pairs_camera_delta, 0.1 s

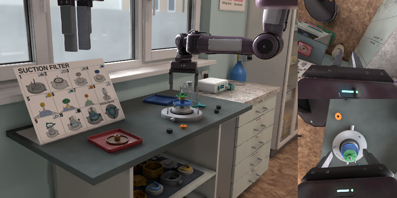R 153 -48 1361, -1 97 24, -95 -8 29, 98. L -123 -96 526, -1 97 25, -37 23 -90, 30. Base. Camera 438, 1 -97 -25

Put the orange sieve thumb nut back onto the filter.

R: position x=-2 y=+36 z=-32 rotation rx=+0.2 ry=-19.3 rz=-4.8 | L: position x=+0 y=+0 z=+0 | base forward=+0 left=+0 turn_left=+0.0
